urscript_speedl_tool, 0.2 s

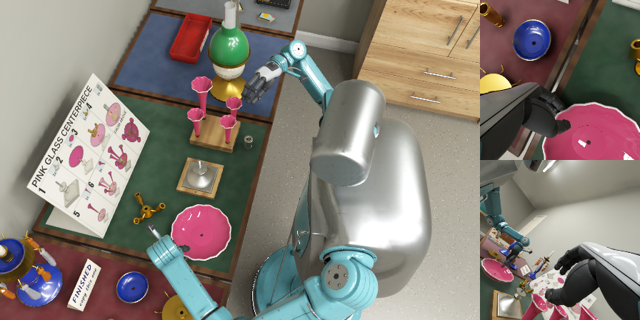R 73 1082 903, -53 64 -55, -45 -77 -46, 40, tips 15 19 124, 24 74 125, 6 74 125. L -118 1281 469, 43 64 63, 36 -77 53, 8, tips 16 -37 124, 24 -59 125, 6 -60 125. Base. Camera 1308, 3 85 53, 100 -4 0

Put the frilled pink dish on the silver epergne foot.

speedl(in_tool([0.000, 0.000, 0.000, 0.00, 0.00, 0.00]), a=5) # right
rq_move(148) # right
set_thumb([0.000, 0.000, 0.000]) # right
set_index([0.000, 0.000, 0.000]) # right
set_middle([0.000, 0.000, 0.000]) # right
speedl(in_tool([0.000, 0.000, 0.000, 0.00, 0.00, 0.00]), a=5) # left
rq_move(238) # left
set_thumb([0.000, -0.011, -0.002]) # left
set_index([0.000, 0.000, 0.000]) # left
set_middle([0.000, 0.000, 0.000]) # left
set_base([0.000, 0.000, 0.00])
